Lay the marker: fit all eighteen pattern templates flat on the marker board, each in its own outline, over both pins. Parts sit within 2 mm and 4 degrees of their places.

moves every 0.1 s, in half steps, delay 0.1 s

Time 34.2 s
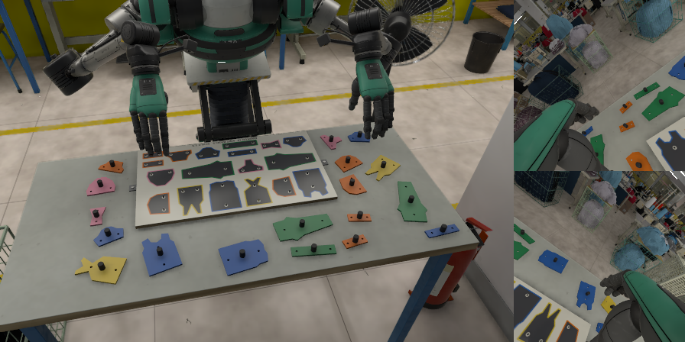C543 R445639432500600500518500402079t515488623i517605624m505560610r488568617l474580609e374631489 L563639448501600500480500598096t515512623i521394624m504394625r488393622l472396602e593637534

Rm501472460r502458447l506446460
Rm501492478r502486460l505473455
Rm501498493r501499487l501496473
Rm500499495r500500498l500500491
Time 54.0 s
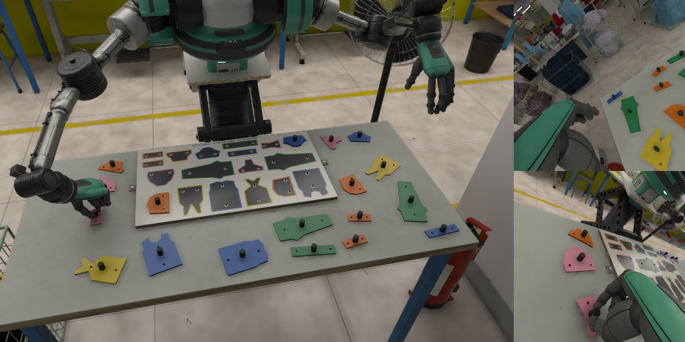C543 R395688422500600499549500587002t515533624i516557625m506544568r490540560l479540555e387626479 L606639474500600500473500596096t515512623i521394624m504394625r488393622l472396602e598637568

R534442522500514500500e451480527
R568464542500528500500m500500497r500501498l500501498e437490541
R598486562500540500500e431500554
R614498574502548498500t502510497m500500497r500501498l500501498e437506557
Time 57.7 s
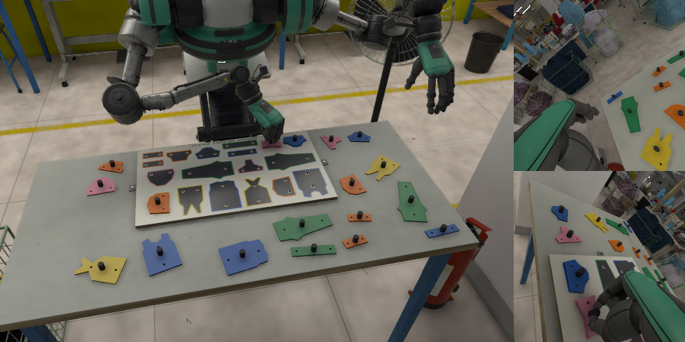C543 R510691493499600499582500443002t515533624i516557625m507545563r490543556l478542551e409651482 L606639474500600500473500596096t515512623i521394624m504394625r488393622l472396602e598637568

hold
hold
R498500500t501506499i500495499
R498502500t500501500i500499500
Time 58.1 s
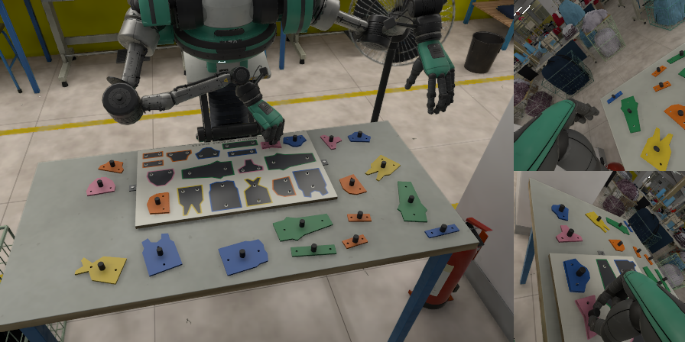C543 R509691493499600499582500443003t515533624i516558626m507545563r490543556l478542551e408651482 L606639474500600500473500596096t515512623i521394624m504394625r488393622l472396602e598637568

Rt500499500i500501500
Rt500498500i500501500
Rt500498500i500502500
R500496500t500497500i500503500
R500478500t500495500i499507500m500500502r500499502l500499501
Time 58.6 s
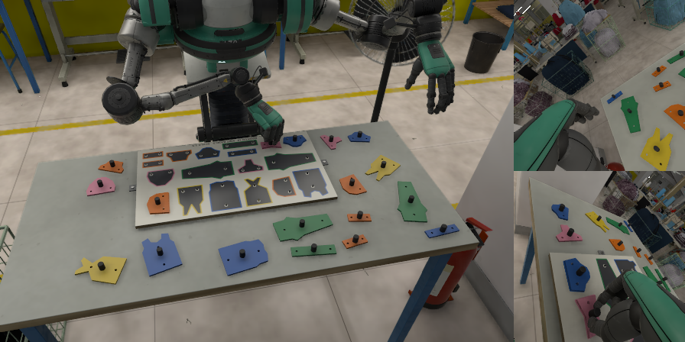C543 R509691493499600500582500443007t515530624i516560626m507545563r490543556l478542551e408651482 L606639474500600500473500596096t515512623i521394624m504394625r488393622l472396602e598637568

R504458500t500497500m500499507r500498506l501498505
R518450504m500499505r500499504l500498504
R539456509500498500500m500497505r500498506l501498504e550486484
R575474511500496500500m500498504r500499505l500499504e584492486
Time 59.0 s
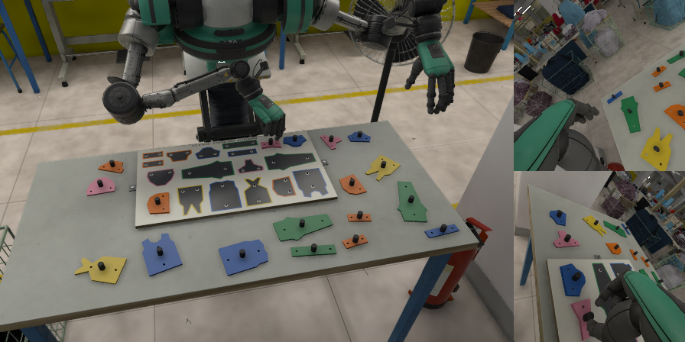C543 R512684493500600499582500443012t515527624i515566626m507544568r490542561l478540555e414649480 L605639474500600500473500596096t515512623i521394624m504394625r488393622l472396602e598637568

R609490517500494500500r500498503e613498495
R626498521500492500500r500500502l500501503e626500509
R630498521500492500500m500501502r500500501l501500502e623492518
R628498523500494498500e619470516
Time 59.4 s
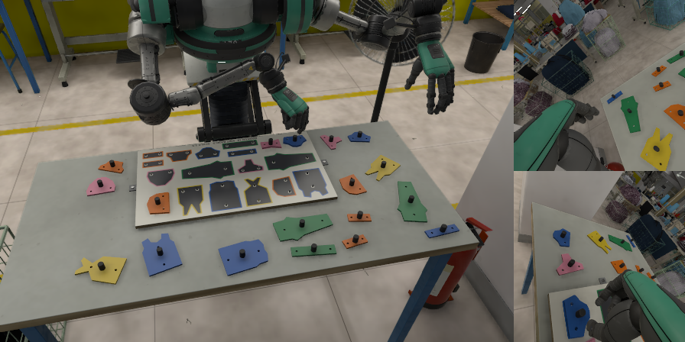C543 R533681496499600500585501447011t515527624i515566626m507542572r490540565l478539559e438648480 L606639474500600500473500596096t515512623i521394624m504394625r488393622l472396602e598637568

R622504522500494498500e611462519
R595520515m499501501e580478523
R561538509500496498500m499501501
R528532503
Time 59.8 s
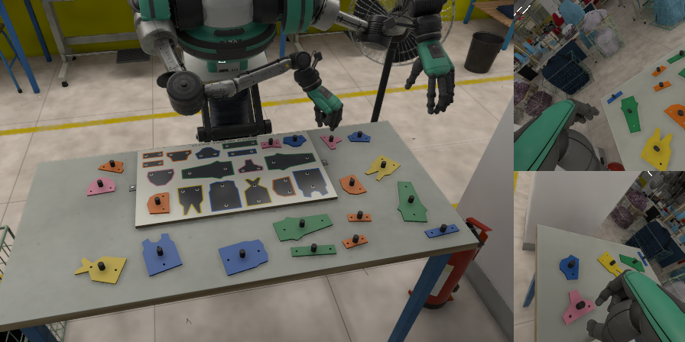C543 R557685500499600501587502451012t515527624i515566626m506543573r490540566l479539560e455643485 L606639474500600500473500596096t515512623i521394624m504394625r488393622l472396602e598637568

R508514501
hold
hold
R502522500t500502500i500495499
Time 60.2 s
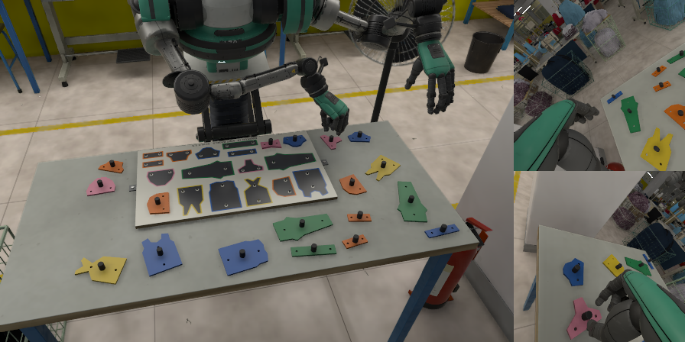C543 R558687500499600500587501451012t515527624i515566626m506543574r490540566l479539560e456644486 L606639474500600500473500596096t515512623i521394624m504394625r488393622l472396602e598637568

R502540498498500498500t500505500i500493499
R500538498i500494500
R498520498t500504500i501496500
R500508500t500504500i501496500
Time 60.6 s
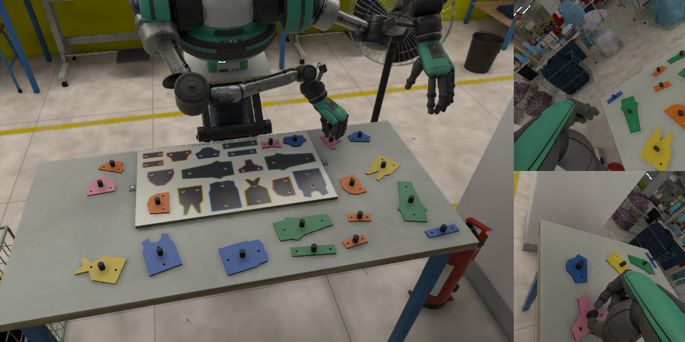C543 R558694500500600500587500451004t515532624i516560626m506543574r490540566l479539560e455647487 L606639474500600500473500596096t515512623i521394624m504394625r488393622l472396602e598637568

Rt500504500i501495500
R500500502t500501500i500498500
Rt500505498i500495498m500500499r500500499l500500499
Rt501509497i501491496m500500497r500500497l500500497
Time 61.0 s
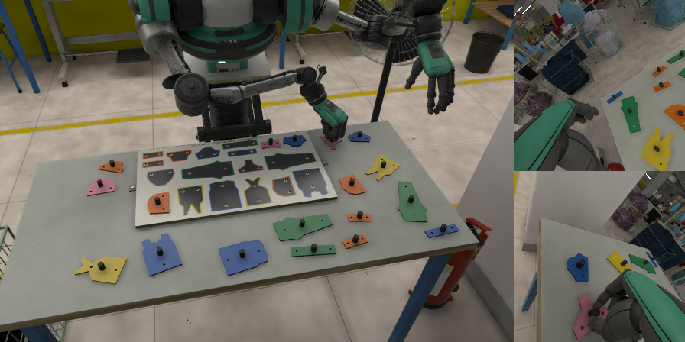C543 R558694500500600500587499451003t515533625i516558626m506543574r490540566l479539560e455647487 L606639474500600500473500596096t515512623i521394624m504394625r488393622l472396602e598637568

Rt501510497l501500497
R500496500t501510497i501491497m500500497r500500497
R500474500m500500497r500500497l501501497
R498450500m500500497
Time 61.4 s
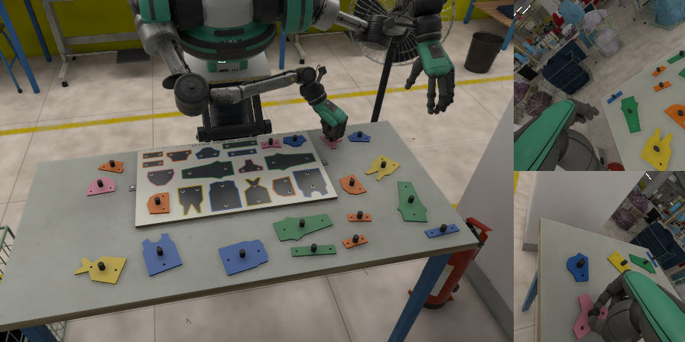C543 R558692500500600500587500451002t515534624i516558625m506544570r490540562l479539556e455646487 L606639474500600500473500596096t515512623i521394624m504394625r488393622l472396602e598637568

R485438492500492500500m500500497r500500497l500500498e489474477
R466442482500480500500m500500497r500500497l500500498
R434460464500460502500
R407480451500444502500m500500497r500501498l500501498
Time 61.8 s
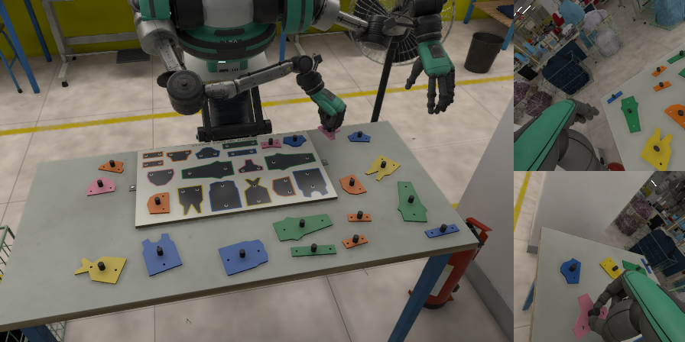C543 R549681495500600499595500469002t515534624i516558625m506544567r490540558l479540553e448642480 L606639474500600500473500596096t515512623i521394624m504394625r488393622l472396602e598637568

R390492441500434500500
R388498441502432500500m500500497r500501498
R388500441502432500500
R390500441502432502500m500501498r499501499l500501499
